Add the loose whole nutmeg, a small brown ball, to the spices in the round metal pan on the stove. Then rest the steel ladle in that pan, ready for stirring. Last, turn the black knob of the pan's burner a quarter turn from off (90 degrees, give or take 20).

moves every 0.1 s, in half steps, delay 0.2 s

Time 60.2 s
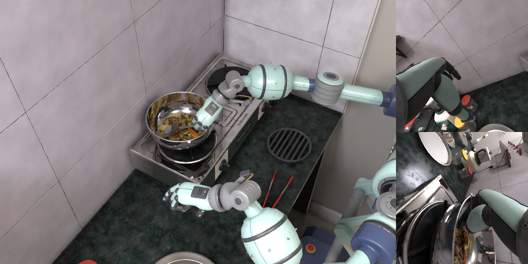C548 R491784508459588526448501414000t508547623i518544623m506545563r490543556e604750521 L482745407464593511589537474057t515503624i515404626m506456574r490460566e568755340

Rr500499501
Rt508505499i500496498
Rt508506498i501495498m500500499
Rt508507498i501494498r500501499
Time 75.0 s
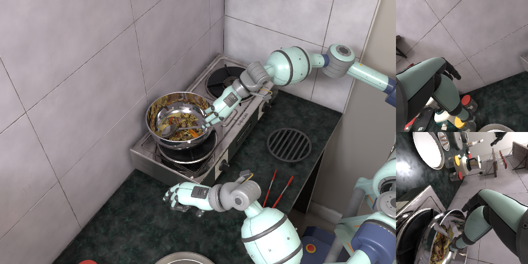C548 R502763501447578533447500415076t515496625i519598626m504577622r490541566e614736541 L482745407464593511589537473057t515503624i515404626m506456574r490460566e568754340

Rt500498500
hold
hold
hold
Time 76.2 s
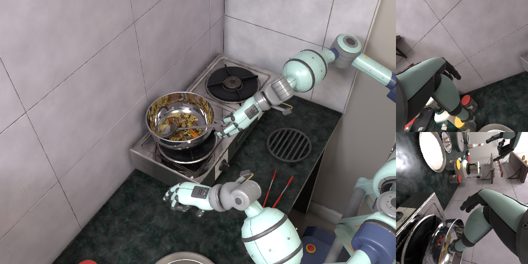C548 R518765492436566539447500415081t516499625i523594626m506597625r490541566e620733549 L482745407464593511589537473057t515503624i515404626m506456574r490460566e568754340

R535594479515500524500t500511500i500490500m500489500
R517600490515500522500t500505500i500489500m500489500
R507602495515500520500t500504500i500495500m500495500
R502602498513500520500t500503500i500496500m500496500e491598495 Le479504519
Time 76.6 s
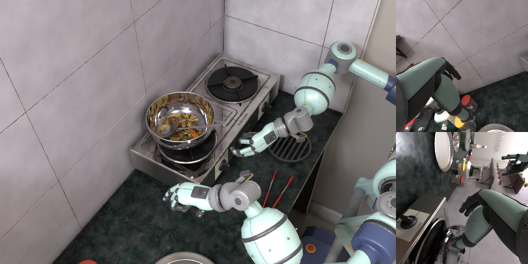C548 R527782486425548546448500415057t515512624i523584626m506583625r490541566e620743553 L482745407464593511589537473057t515503624i515404626m506456574r490460566e568754340

R498602500513500520500t500501500i500499500m500499500e495596489
R493594505510500514500t500505500i500496500m500497500r500500499e499584490 Le477506517
R491580507505500507500t500501500i500499500m500499500r500500501e503568490
R491566507t500504500i500498500m500498500r500499500e503554490
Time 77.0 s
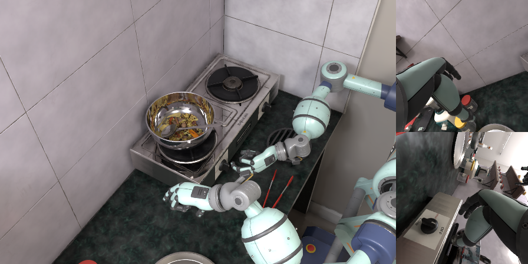C548 R527804486420533550447500415049t515514624i523579626m506578625r490541566e618764552 L482745407464593511589537474057t515503624i515404626m506456574r490460566e568754340

R491544505t500499500i500501500m500501500r500500501e503536492
R497524504e501520494
Rt500499500
hold
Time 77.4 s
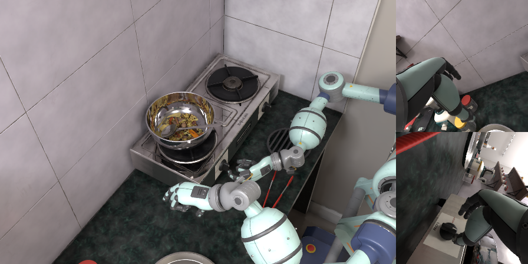C548 R524817487419531550447500415046t515517624i523578626m506577625r490540566e618775550 L482745407464593511589537473057t515503624i515404626m506456574r490460566e568755340

hold
hold
hold
R500496498
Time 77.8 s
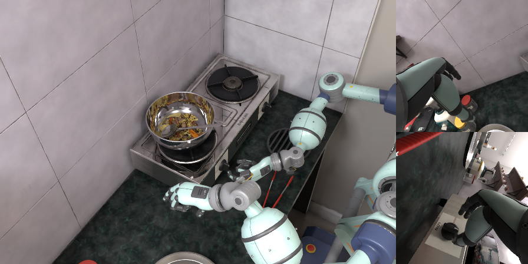C548 R524817488419531550447500415047t515516624i523578626m506578625r490540566e619776550 L482745407464593511589537473057t515503624i515404626m506456574r490460566e568755340

hold
hold
hold
hold
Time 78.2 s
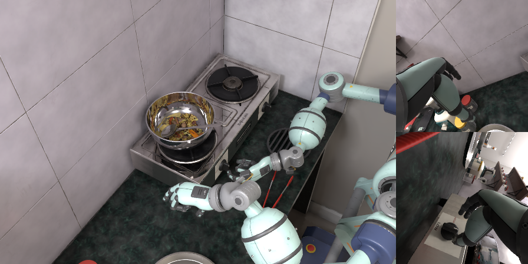C548 R524817488419531550447500415047t515516624i523578626m506578625r490540566e618775550 L482745407464593511589537474057t515503624i515404626m506456574r490460566e568755340

hold
hold
hold
hold
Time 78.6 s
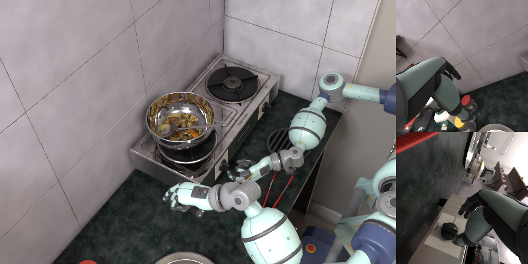C548 R524817488419531550447500415047t515516624i523578626m506578625r490540566e618775550 L482745407464593511589537474057t515503624i515404626m506456574r490460566e568755340

hold
hold
hold
hold
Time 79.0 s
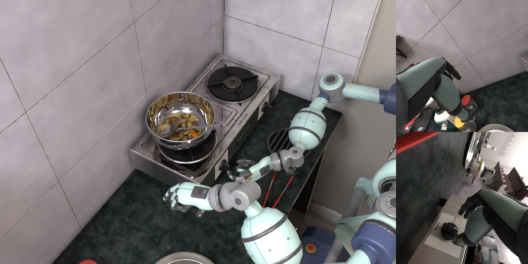C548 R524817488419531550447500415047t515516624i523578626m506578625r490540566e618775550 L482745407464593511589537474057t515503624i515404626m506456574r490460566e568755340

hold
hold
hold
hold
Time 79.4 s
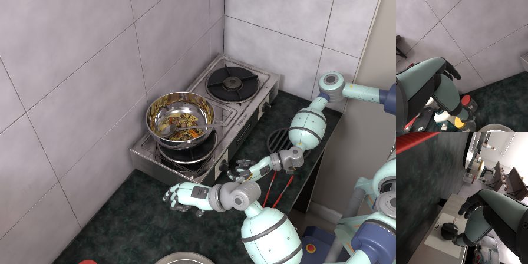C548 R524817488419531550447500415047t515516624i523578626m506578625r490540566e618775550 L482745407464593511589537474057t515503624i515404626m506456574r490460566e568755340

hold
hold
hold
hold
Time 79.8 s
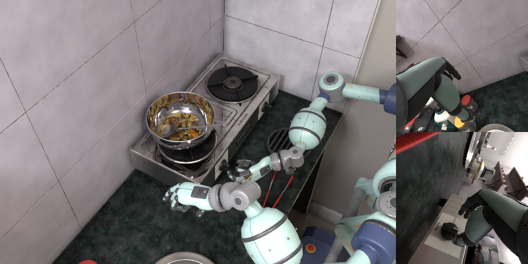C548 R524817488419531550447500415047t515516624i523578626m506578625r490540566e618775550 L482745407464593511589537474057t515503624i515404626m506456574r490460566e568755340

hold
hold
hold
hold
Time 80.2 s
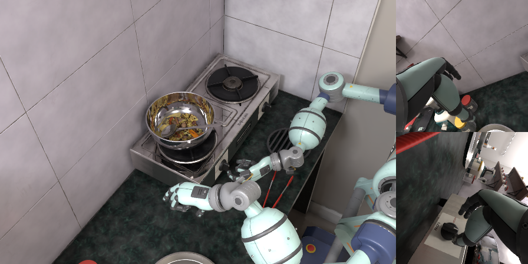C548 R524817488419531550447500415047t515516624i523578626m506578625r490540566e618775550 L482745407464593511589537474057t515503624i515404626m506456574r490460566e568755340

hold
hold
hold
hold
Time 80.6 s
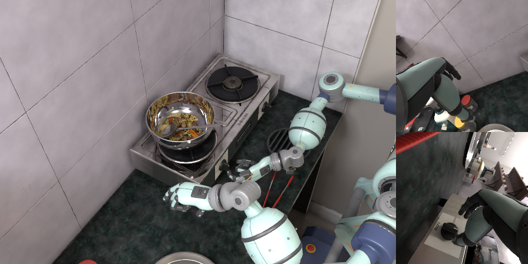C548 R524817488419531550447500415047t515516624i523578626m506578625r490540566e618775550 L482745407464593511589537473057t515503624i515404626m506456574r490460566e568755340

hold
hold
hold
hold
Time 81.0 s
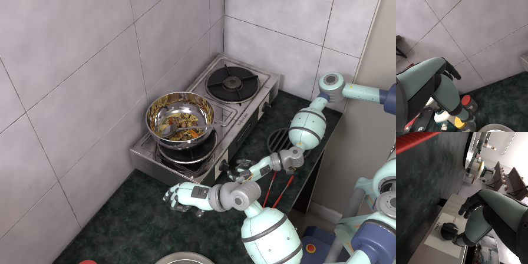C548 R524817488419531550447500415047t515516624i523578626m506578625r490540566e618775550 L482745407464593511589537473057t515503624i515404626m506456574r490460566e568755340

hold
hold
hold
hold
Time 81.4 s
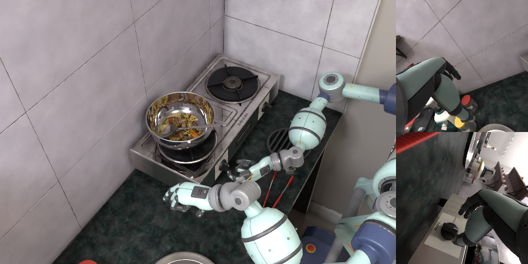C548 R524817488419531550447500415047t515516624i523578626m506578625r490540566e618775550 L482745407464593511589537474057t515503624i515404626m506456574r490460566e568755340

hold
hold
hold
Rt500502500i500498500m500498500
